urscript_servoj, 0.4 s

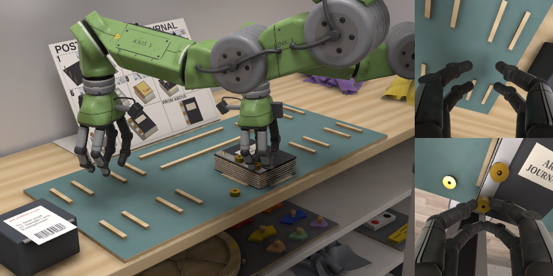R joints -42 -21 55 64 134 131 -118, 330 40 65, -10 -5 -99, 39 -92 0, 14, tips 18 -15 147, 18 15 146, -18 5 143, -18 -5 143. L joints 18 -16 72 42 41 -120 -49, 481 330 109, 0 0 -100, -32 95 0, 32, tips 18 24 147, 18 -24 146, -18 -24 147, -18 24 146. Torso joints 778. Base. Camera -495 939 626, 69 -62 -38, -67 -74 -2
servoj([-0.7355, -0.3718, 0.9680, 1.1138, 2.3450, 2.2885, -2.0612]) # right
rq_move(227) # right
set_thumb([0.018, -0.015, 0.147]) # right
set_index([0.018, 0.015, 0.146]) # right
set_middle([-0.018, 0.005, 0.143]) # right
set_ring([-0.018, -0.005, 0.143]) # right
servoj([0.3185, -0.2796, 1.2537, 0.7260, 0.7156, -2.0937, -0.8471]) # left
rq_move(189) # left
set_thumb([0.018, 0.024, 0.147]) # left
set_index([0.018, -0.024, 0.146]) # left
set_middle([-0.018, -0.024, 0.147]) # left
set_ring([-0.018, 0.024, 0.146]) # left
set_torso([0.778])
set_base([0.000, 0.000, 0.0000])

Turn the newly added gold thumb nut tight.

servoj([-0.7198, -0.3389, 0.8822, 1.1819, 2.3933, 2.2880, -1.6468]) # right
rq_move(255) # right
set_thumb([0.018, 0.010, 0.134]) # right
set_index([0.018, -0.019, 0.127]) # right
set_middle([-0.018, -0.018, 0.129]) # right
set_ring([-0.018, 0.018, 0.129]) # right
servoj([0.3185, -0.2799, 1.2548, 0.7259, 0.7162, -2.0949, -0.8464]) # left
set_thumb([0.018, 0.023, 0.147]) # left
set_index([0.018, -0.025, 0.147]) # left
set_middle([-0.018, -0.023, 0.147]) # left
set_ring([-0.018, 0.023, 0.146]) # left
set_base([0.000, 0.000, -0.0004])
